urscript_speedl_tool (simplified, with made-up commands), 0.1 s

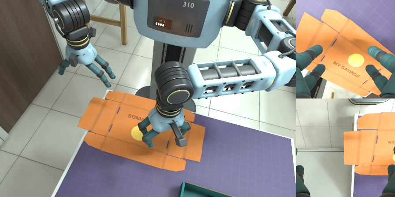R -172 537 478, -1 100 1, 96 1 -28, 112, tips 19 -81 123, 19 80 123, -19 80 123, -19 -80 123. L 66 552 280, 0 100 0, -94 0 -33, 69, tips 19 41 126, 19 -43 129, -19 -43 129, -19 44 129. Base. Camera 677, 4 81 59, 100 -5 0

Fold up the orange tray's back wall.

right: speedl(in_tool([-0.060, 0.198, 0.087, 0.00, 0.00, 0.00]), a=5)
right: rq_move(0)
right: set_thumb([0.000, 0.009, 0.002])
right: set_index([0.000, 0.000, 0.000])
right: set_middle([0.000, 0.000, 0.000])
right: set_ring([0.000, 0.000, 0.000])
left: speedl(in_tool([0.035, -0.033, 0.070, -0.05, 0.07, -0.50]), a=5)
left: rq_move(161)
left: set_thumb([0.000, 0.000, 0.000])
left: set_index([0.000, 0.057, -0.032])
left: set_middle([0.000, 0.057, -0.032])
left: set_ring([0.000, -0.057, -0.032])
set_base([0.000, 0.000, 0.00])
